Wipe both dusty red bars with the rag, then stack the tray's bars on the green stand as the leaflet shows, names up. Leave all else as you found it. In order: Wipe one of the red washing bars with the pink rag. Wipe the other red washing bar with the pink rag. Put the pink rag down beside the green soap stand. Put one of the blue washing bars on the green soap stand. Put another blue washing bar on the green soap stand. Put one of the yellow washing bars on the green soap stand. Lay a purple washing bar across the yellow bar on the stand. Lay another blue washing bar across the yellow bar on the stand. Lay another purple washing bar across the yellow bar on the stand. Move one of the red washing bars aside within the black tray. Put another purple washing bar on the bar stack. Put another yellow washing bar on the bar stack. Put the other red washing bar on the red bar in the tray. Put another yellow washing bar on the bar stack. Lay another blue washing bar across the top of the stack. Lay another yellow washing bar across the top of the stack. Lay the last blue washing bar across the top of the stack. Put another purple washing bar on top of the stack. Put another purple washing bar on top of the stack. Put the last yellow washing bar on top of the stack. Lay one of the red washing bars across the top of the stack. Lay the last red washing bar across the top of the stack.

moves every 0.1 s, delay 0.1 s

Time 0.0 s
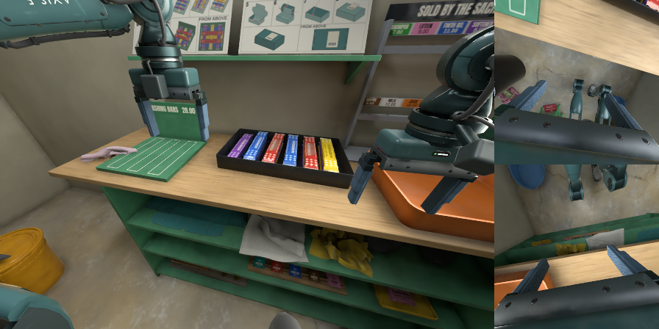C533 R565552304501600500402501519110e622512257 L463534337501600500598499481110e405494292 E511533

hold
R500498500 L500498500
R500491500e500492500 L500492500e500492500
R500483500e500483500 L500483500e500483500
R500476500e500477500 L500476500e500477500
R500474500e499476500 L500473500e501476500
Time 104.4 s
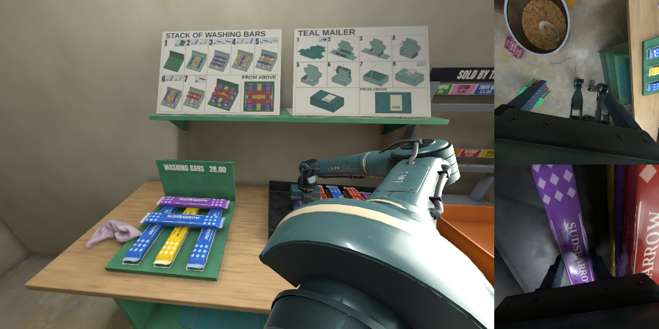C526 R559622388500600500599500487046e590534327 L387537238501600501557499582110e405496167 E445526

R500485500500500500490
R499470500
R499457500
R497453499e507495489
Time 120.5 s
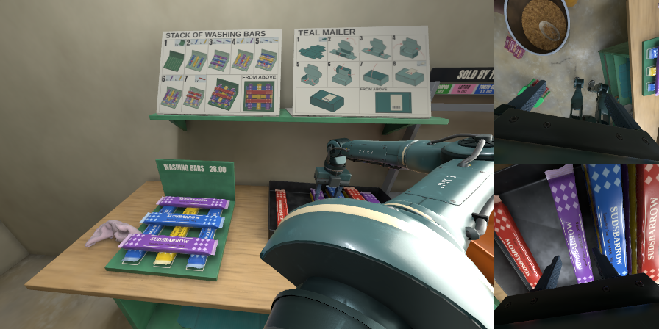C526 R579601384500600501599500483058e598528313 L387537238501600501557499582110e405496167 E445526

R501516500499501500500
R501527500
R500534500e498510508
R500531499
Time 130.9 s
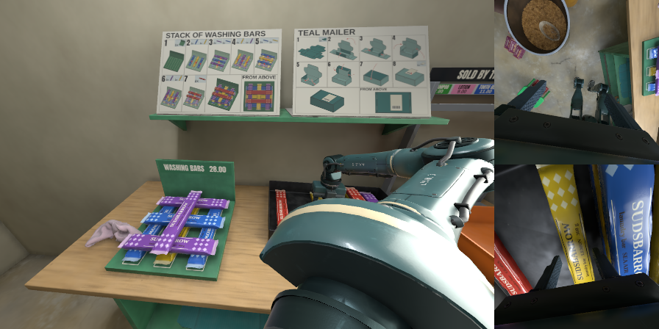C526 R579619384500600500598500482058e595531318 L387537238501600501557499582110e405496167 E445526

R500512500
R500504500500500501500
hold
hold
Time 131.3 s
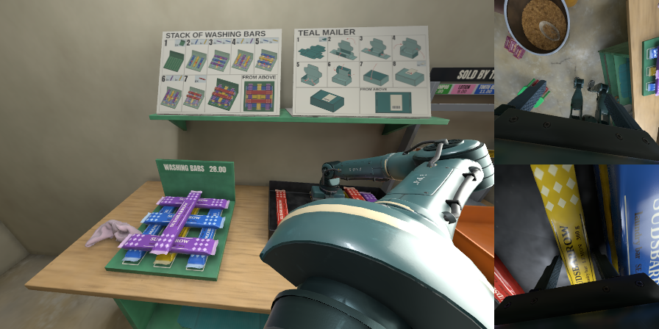C526 R579622384500600500598500482058e595532319 L387537238501600501557499582110e405496167 E445526

R500499500500500500460
R500500500500500500460
R500500499500500500460
R500500500500500500460
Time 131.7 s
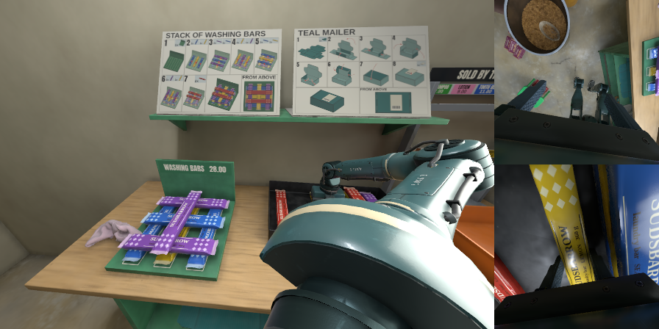C526 R579622384500600500598500482046e595532319 L387537238501600501557499582110e405496167 E445526

R500499500500500500490
R500494500500500500490
R500485500500500500490e504499493
R500470500
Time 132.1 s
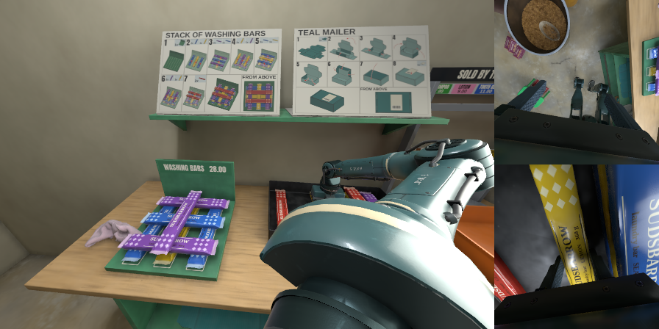C526 R579620384500600500598500482046e595531318 L387537238501600501557499582110e405496167 E445526

R499457500
R497453499
R491457497
R476467493e502493493
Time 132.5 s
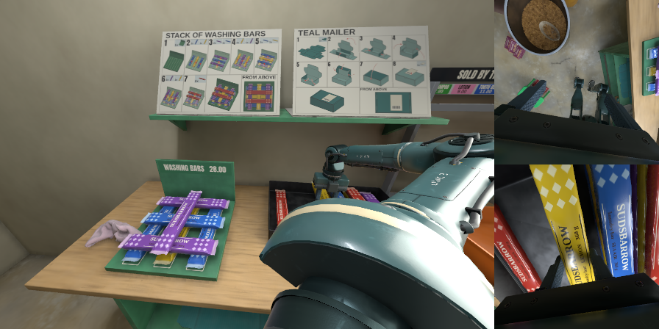C526 R578602384500600500598500482046e597527313 L387537238500600501557499582110e405496167 E445526

R461476489
R449487486
R445494484500499500500
R443498484
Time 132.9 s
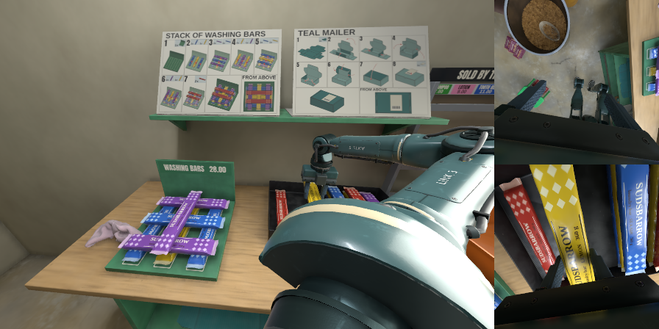C526 R559596378500600500598500482046e596525314 L387537238500600501557499582110e405496167 E445526

R443499484500498501500e492505516
R443499483e490509520
R443499483e487512524
R443499483500499500500
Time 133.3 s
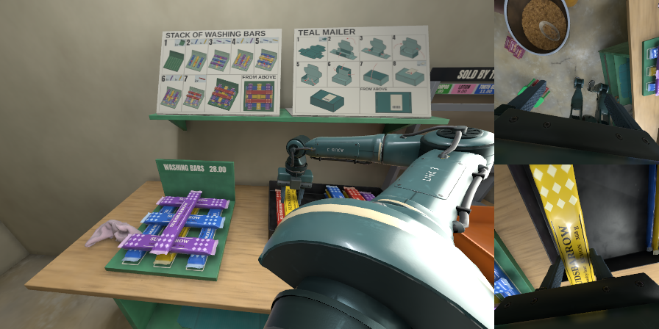C526 R535596372500600501599500484046e591528323 L387537238500600501557499582110e405496167 E445526

R443499484
R443498485499499501500
R444499486499499501500
R443499488
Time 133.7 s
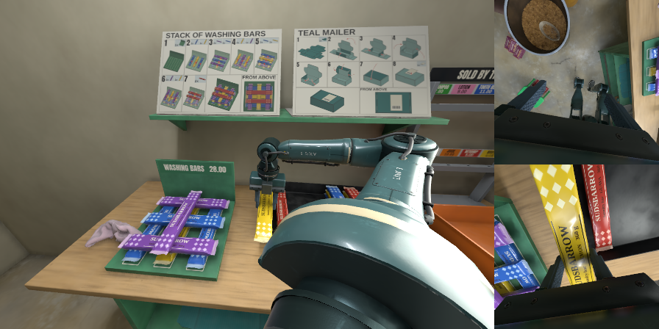C526 R512595365500600500599500485046e581535336 L387537238500600501557499582110e405496167 E445526

R442499491500498500500
R441499493
R442499495
R442499498
